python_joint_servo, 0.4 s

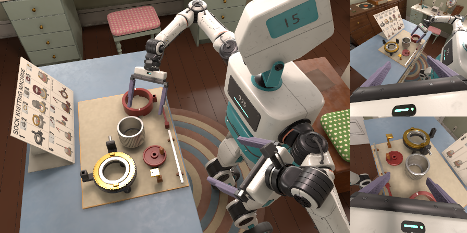R joints 59 91 -59 125 -77 52 -20, 430 -271 131, 41 49 -77, 77 -64 0, 128. L joints 91 71 -32 107 -46 97 3, 337 228 430, 22 -73 -64, -86 -45 22, 128. Torso joints 362. Base. Camera 612 559 1161, -22 -57 -79, -93 38 -2
right.servo_j([1.032, 1.589, -1.026, 2.190, -1.340, 0.904, -0.350])
right.gripper.move(0.128)
left.servo_j([1.586, 1.241, -0.552, 1.863, -0.800, 1.695, 0.061])
left.gripper.move(0.128)
torso.move(0.362)
base.move(0.000, 0.000, 0.000)

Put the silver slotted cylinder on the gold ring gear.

right.servo_j([1.031, 1.536, -1.021, 2.156, -1.373, 0.921, -0.330])
left.servo_j([1.586, 1.239, -0.554, 1.861, -0.802, 1.695, 0.060])
